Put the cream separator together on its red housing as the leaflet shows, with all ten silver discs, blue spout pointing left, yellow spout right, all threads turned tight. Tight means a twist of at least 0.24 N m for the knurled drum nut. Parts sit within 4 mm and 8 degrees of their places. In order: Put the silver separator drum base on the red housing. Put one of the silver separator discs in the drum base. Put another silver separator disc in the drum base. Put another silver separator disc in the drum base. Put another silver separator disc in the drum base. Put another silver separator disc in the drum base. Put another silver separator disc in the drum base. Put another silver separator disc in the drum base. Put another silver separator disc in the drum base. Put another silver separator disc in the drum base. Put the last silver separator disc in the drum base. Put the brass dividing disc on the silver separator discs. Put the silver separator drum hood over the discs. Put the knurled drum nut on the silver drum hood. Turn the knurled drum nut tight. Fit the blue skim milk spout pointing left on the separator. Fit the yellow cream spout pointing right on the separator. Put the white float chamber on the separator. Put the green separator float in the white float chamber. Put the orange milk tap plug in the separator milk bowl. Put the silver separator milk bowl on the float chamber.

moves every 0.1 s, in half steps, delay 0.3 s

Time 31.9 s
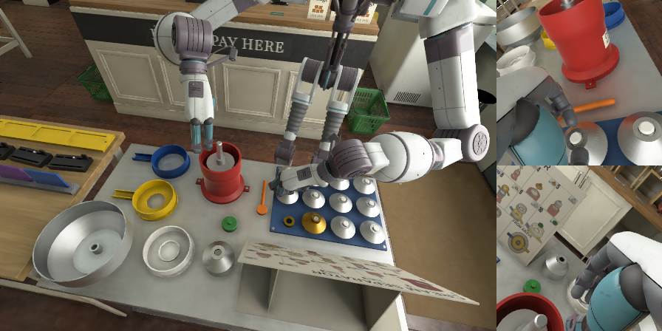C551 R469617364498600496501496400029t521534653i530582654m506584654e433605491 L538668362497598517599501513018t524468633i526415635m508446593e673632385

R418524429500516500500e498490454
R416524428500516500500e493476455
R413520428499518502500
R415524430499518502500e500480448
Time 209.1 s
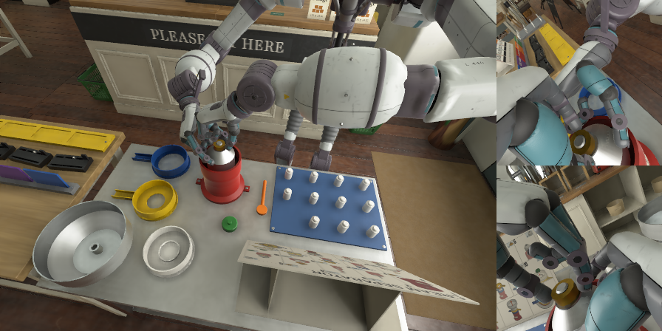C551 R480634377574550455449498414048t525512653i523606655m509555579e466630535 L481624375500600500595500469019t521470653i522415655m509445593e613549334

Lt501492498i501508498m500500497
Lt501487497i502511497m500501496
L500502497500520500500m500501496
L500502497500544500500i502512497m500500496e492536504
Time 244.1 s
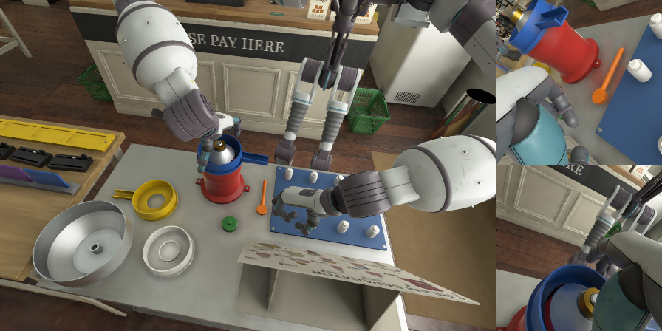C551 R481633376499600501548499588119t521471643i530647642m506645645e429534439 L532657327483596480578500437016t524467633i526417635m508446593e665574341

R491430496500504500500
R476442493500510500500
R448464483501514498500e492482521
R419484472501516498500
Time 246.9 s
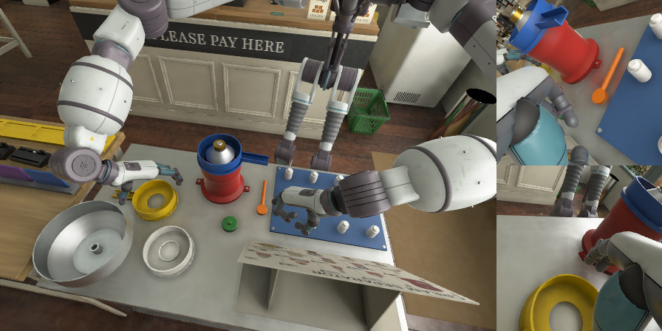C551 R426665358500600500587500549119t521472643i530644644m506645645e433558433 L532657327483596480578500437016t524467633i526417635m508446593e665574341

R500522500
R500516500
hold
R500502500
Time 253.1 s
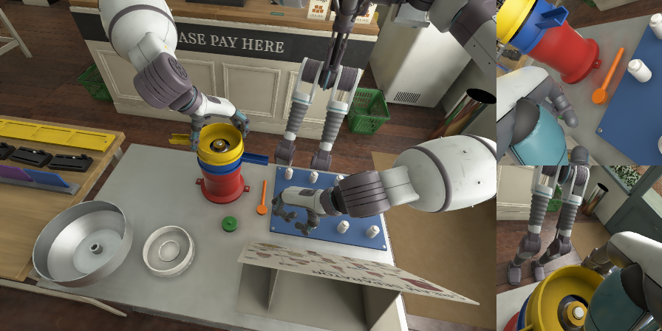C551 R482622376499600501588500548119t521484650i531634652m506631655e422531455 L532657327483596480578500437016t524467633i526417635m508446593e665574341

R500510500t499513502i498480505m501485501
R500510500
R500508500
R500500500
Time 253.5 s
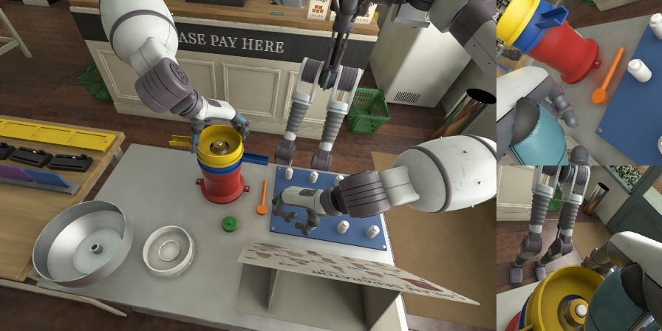C551 R482624376499600501588501548119t521484650i531634652m506631655e423532454 L532657327483596480578500437016t524467633i526417635m508446593e665574341

hold
hold
hold
hold
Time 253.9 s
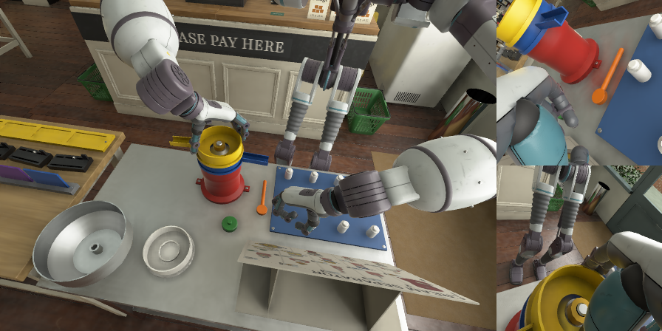C551 R482625376499600501588501548119t522484651i530633652m506631654e423532454 L532657327483596480578500437016t524467633i526417635m508446593e665574341

hold
Rt498510502i499485505m501488502
Rt499504501i499494502m500495501
Rt500499500i500499500m500500499
Ri500502499m500501499
Rt500502501i500504498m500502499
Rt500503501i500501499m500502499
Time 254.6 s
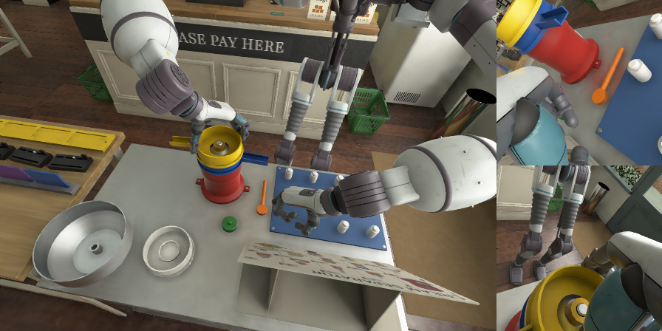C551 R482624376499600501588500548119t522481650i531635652m506631655e423532454 L532657327483596480578500437016t524467633i526417635m508446593e665574341

Rt500501501i500506497m500503499
Rt500499500i500508495m500506497
Rt500494497i499505494m500509495
Rt498492494i499508490m500510493
Rt503492493i500512489m500510492
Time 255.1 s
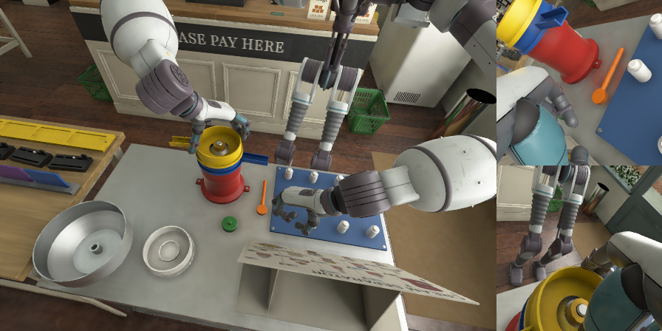C551 R482624376499600501588500548119t522478649i530638650m506637651e423532454 L532657327483596480578500437016t524467633i526417635m508446593e665574341

Rt499497496i500510494m500506496
R500498500t500501499i500503500m500502499
R500490500i500498502m500498501
R500478500i500497502m500497501
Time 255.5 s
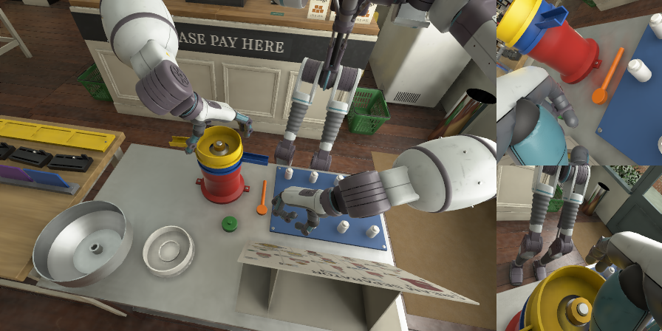C551 R482625376499600501588501548119t522470642i530650640m506647644e423532454 L532657327483596480578500437016t524467633i526417635m508446593e665574341

R500454500i500497502m500498501
R500434500500502500500i500497503
R494434488500508500500i500498502
R485450472500514500500
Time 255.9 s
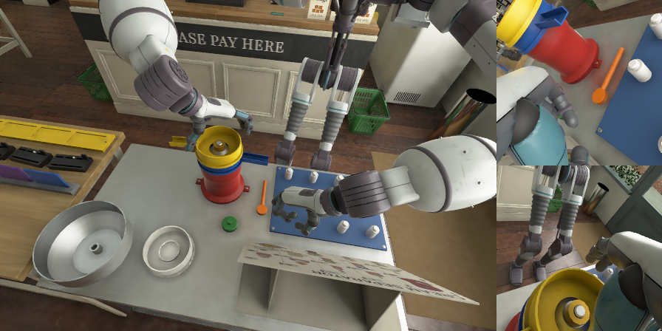C551 R482620376499600501588501548119t522471643i530646643m506645645e422530455 L532657327483596480578500437016t524467633i526417635m508446593e665574341

R471470447501524498500e505488489
R459486427501532498500e510490475
R452506412500534500500
R452520409499534502500
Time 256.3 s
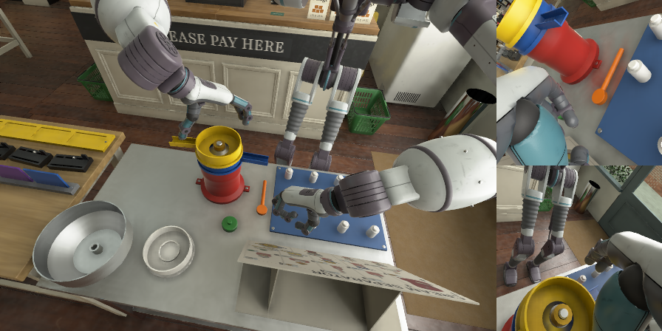C551 R478608370499600501592500539119t522472643i530645644m506645645e423526456 L532657327483596479578500437016t524467633i526417635m508446593e665574341

R454538413497534500500
R455552419497534500500
R459568427497534500500
R463578432497534500500
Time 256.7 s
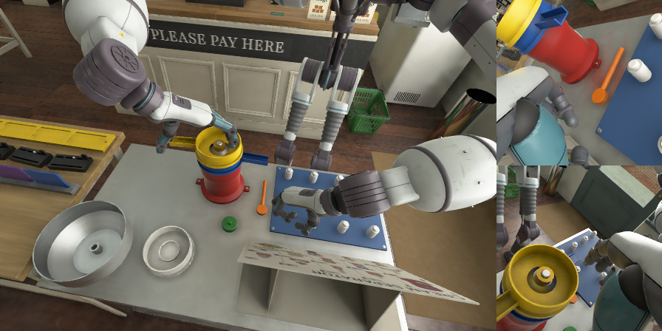C551 R468612352500600502599499514119t522472643i530645644m506645645e425529447 L532657327483596480578500437016t524467633i526417635m508446593e665574342

R465582436496534502500e514540466
R465584438496532502500e516540467
R465584438496532502500e518548464
R465586438496532502500e521552463
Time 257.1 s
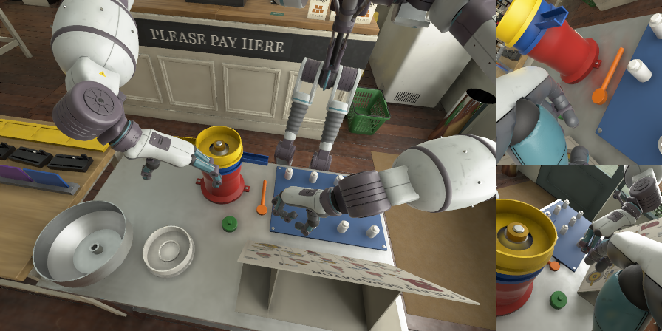C551 R459629335501600502599499486119t522472643i530645644m506645645e429537439 L532657327483596479578500437016t524467633i526417635m508446593e665574342

R467582440496534502500e522550469
R471582445496536502500e521552471
R474582454496532502500e520550475
R480580463496524502500e522550479
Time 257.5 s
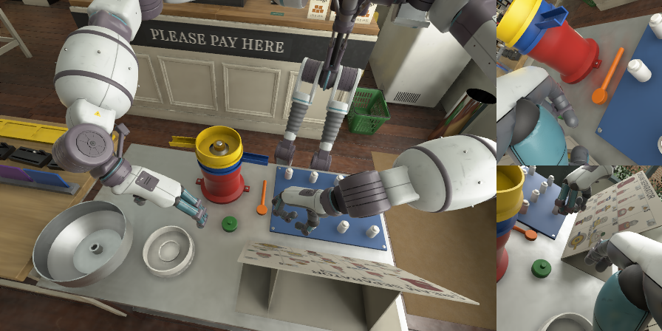C551 R452644324501600501594499465119t522472643i530645644m506645645e434548430 L532657327483596479578500437016t524467633i526417635m508446593e665574341

R488566479496514502500e518542486
R496550492e511530495
R500528500497502500500e503514500
Re499506502
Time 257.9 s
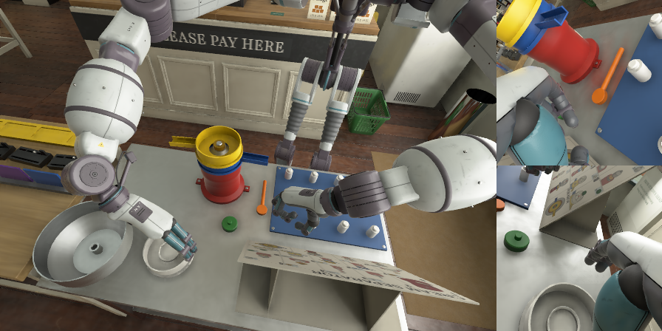C551 R447661316501600500586499449119t522472643i530645644m506645645e439559424 L532657327483596479578500437016t524467633i526417635m508446593e665574341

R500498500
hold
hold
hold
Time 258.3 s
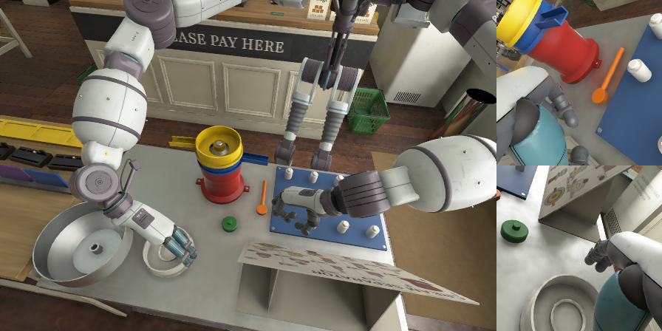C551 R447664316501600499585499448119t522472643i530645644m506645645e439560424 L532657327483596479578500437016t524467633i526417635m508446593e665574341

R498514499
R500528500
R502536501499500502500
R500530500
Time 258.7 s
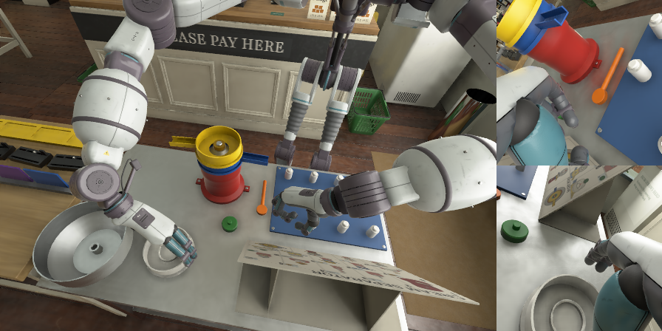C551 R447665316501600499586499448119t522472643i530645644m506645645e440561424 L532657327483596480578500437016t524467633i526417635m508446593e665574341

R500522500
R500516500
hold
hold
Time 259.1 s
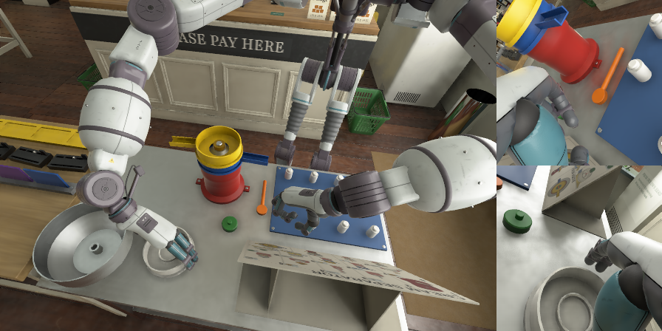C551 R447671316500600499586499448119t522472643i530645644m506645645e441565423 L532657327483596480578500437016t524467633i526417635m508446593e665574341

R500500500
hold
Rt500501501i500497502m500499501
Rt500504503i500494504m500496503
Rt500504503i500494504m500496504
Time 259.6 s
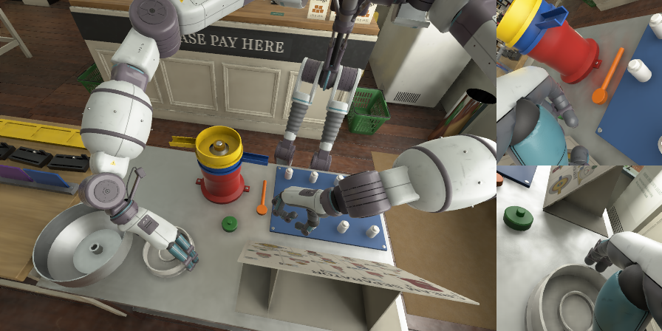C551 R447672316500600499586499448119t522472643i530645644m506645645e441566423 L532657327483596480578500437016t524467633i526417635m508446593e665574341

Rt500504502i500494503m500495503
Rt500502501i500494503m500495503
Rt500502501i500495503m500494503
Rt500502501m500495503
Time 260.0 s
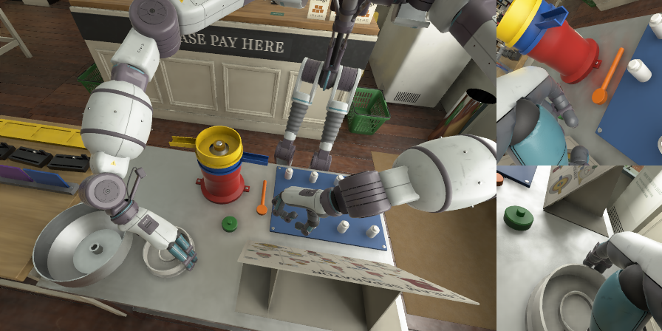C551 R447672316500600499586499448119t521477646i530637649m506639649e441566423 L532657327483596480578500437016t524467633i526417635m508446593e665574341

Rt500503502i500497502m500495503
Rt500503502i500501499m500496502
Rt500504503i500501499m500495502
Rt500505503m500495501
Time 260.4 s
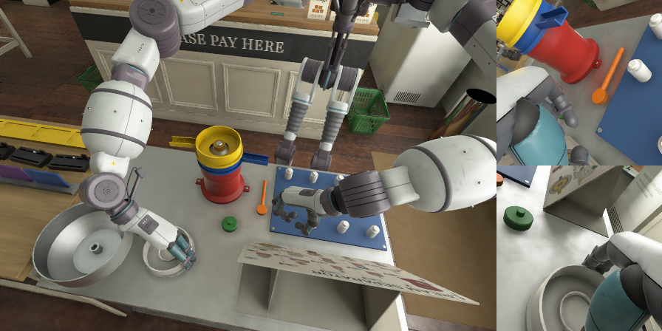C551 R447672316500600499586499448119t521479648i530634652m506633653e441566423 L532657327483596480578500437016t524467633i526417635m508446593e665574341

Rt500503501i500498501m500499500
Rt500511502i500492502m500497500
Rt500519504i500488504m500493501
Rt500520504i500488503m500491501
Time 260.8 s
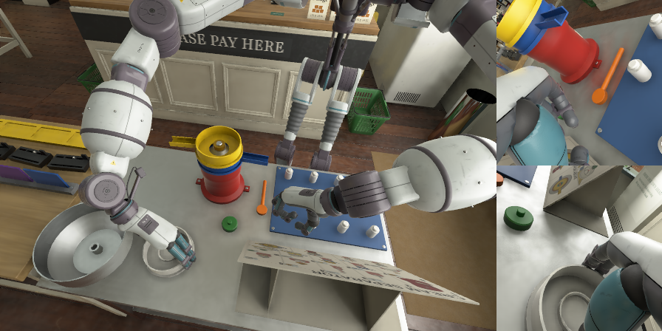C551 R447672316500600499586499448119t521481650i530634651m506631654e441566423 L532657327483596480578500437016t524467633i526417635m508446593e665574341

hold
Ri499487503m500490501
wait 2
R500488500
R502472501
R504450508500496500500
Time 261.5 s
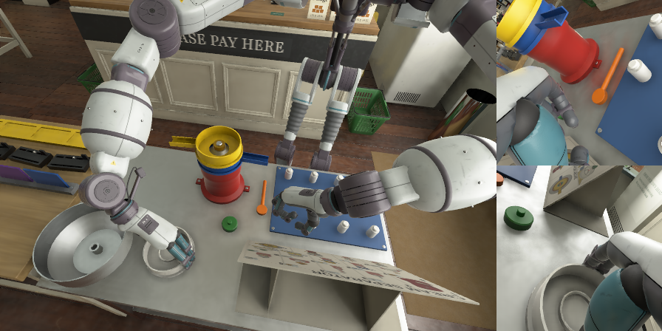C551 R447672316500600499586499448119t522485650i530631652m506631654e441566423 L532657327483596480578500437016t524467633i526417635m508446593e665574341

R510434517500492500500
R516416529500486500500t498516503i500488504
R522410538501480498500
R523408543501478498500
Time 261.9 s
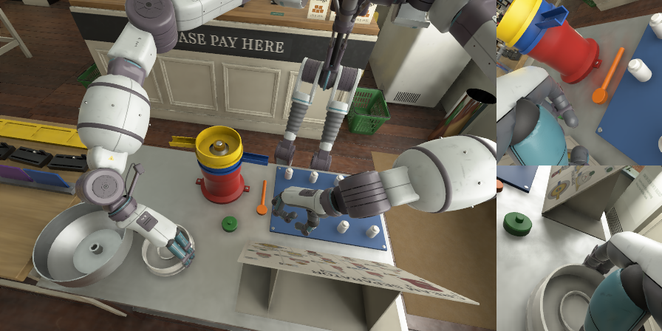C551 R448663317500600499587499451119t522485650i530631652m506631654e438559426 L532657327483596480578500437016t524467633i526417635m508446593e665574341

R525410547503480500500
R525410547503480500500e476438537
R526410546501480498500e480442535
R526408546501482498500
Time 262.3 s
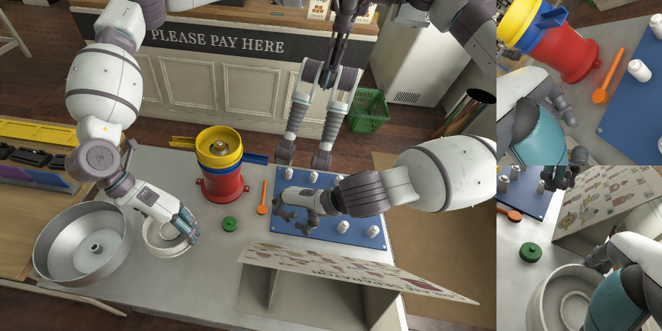C551 R453646325500600498593499462119t521485650i530632652m506632654e431546435 L532657327483596480578500437016t524467633i526417635m508446593e665574341

R525408547503482500500
R527414551504480498500
R531418554502480497500
R535428562501480498500
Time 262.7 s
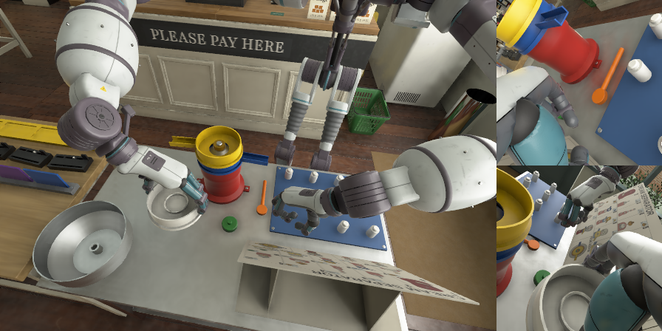C551 R459627335500600498597500475119t521485651i530632652m506632654e426534444 L532657327483596480578500437016t524467633i526417635m508446593e665574341

R539438572503480500500e485468548
R544458583503480500500e484474553
R548474588501478498500t499515503m501489502e484484553
R551492590501478498500e486494547
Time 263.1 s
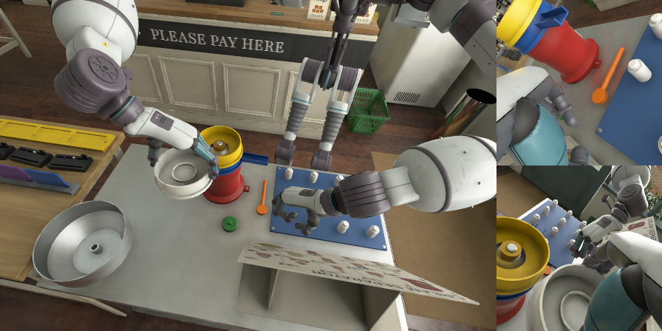C551 R466610347500600498600500490119t521486651i530632652m505632654e423527454 L532657327483596480578500437016t524467633i526417635m508446593e665574341

R549502586503478500500
R541520576504480498500
R531526559501484498500
R520534534
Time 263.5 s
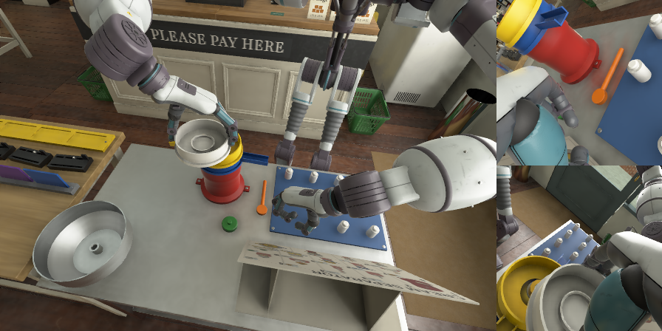C551 R476606366500600498600500506119t521485651i530633652m506632654e420525465 L532657327483596480578500437016t524467633i526417635m508446593e665574341

R506532512501496498500
R502520501
Rt499514502m501488501
R500500500
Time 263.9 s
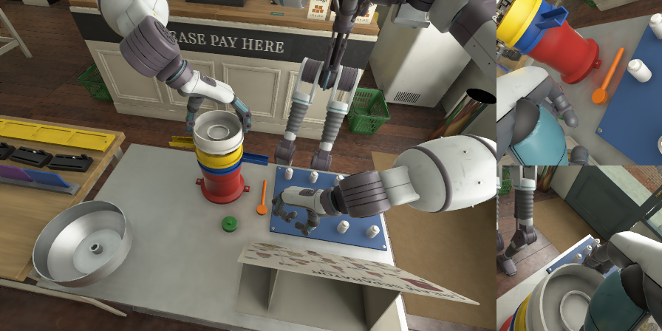C551 R482612376500600498599500515119t521485651i530633652m506632654e419528468 L532657327483596480578500437016t524467633i526417635m508446593e665574341

hold
Ri498484504m500487502
hold
R498502499502500501500
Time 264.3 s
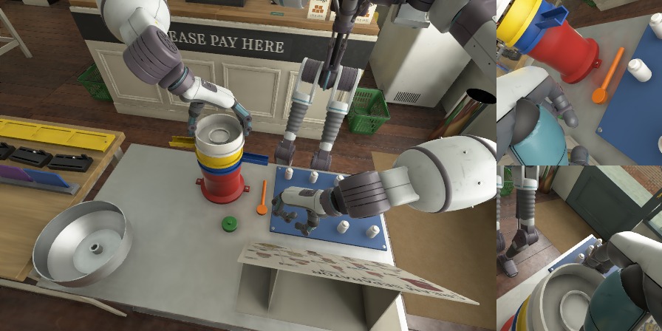C551 R482613376501600499599500516119t522486651i530634651m506633654e419528468 L532657327483596480578500437016t524467633i526417635m508446593e665574341

R497506498
R497508498502500501500
R498508499t497512502m501486502
R500508500
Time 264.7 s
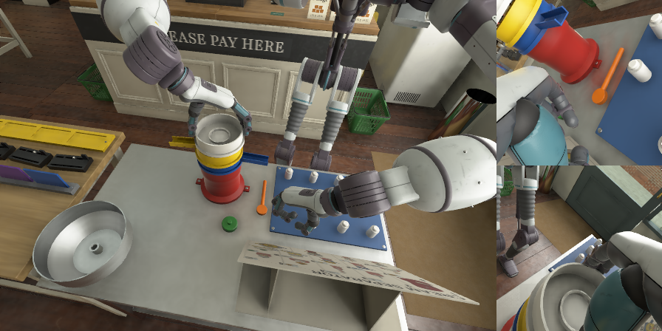C551 R482614376500600499599500516119t522487651i530634651m506633654e419529467 L532657327483596480578500437016t524467633i526417635m508446593e665574341

R500508500
R500508500
R500508500
R500508500
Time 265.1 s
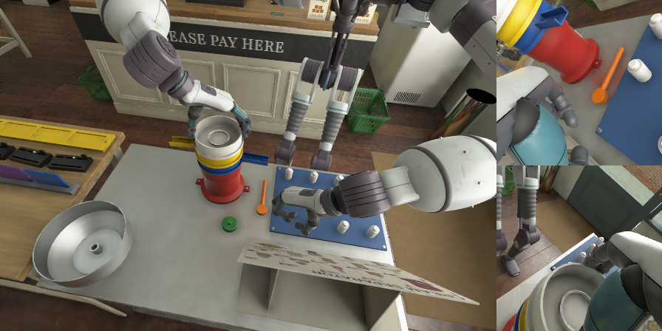C551 R482616376500600500599500516119t522486651i530633651m506633654e419529466 L532657327483596480578500437016t524467633i526417635m508446593e665574341

R500500500
hold
R500500500
hold
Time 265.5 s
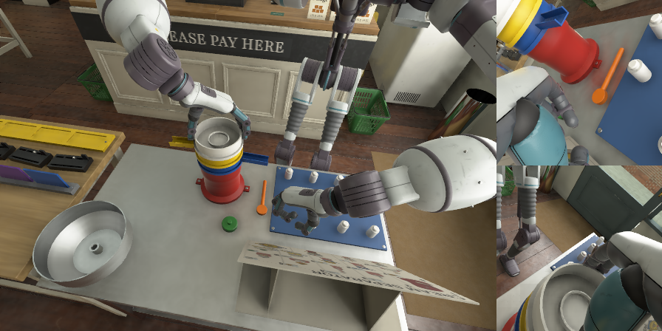C551 R482616376500600500599500516119t522485651i530633651m506632654e419530466 L532657327483596480578500437016t524467633i526417635m508446593e665574341

hold
hold
R500500500502500501500t498507501i500491503m501492501 L475500504504492498500
R500498500t500501500i500498500m500499500 L445502508506484495500
R498490499t500499500i500500499m500501500 L416502514510476493500e423496480
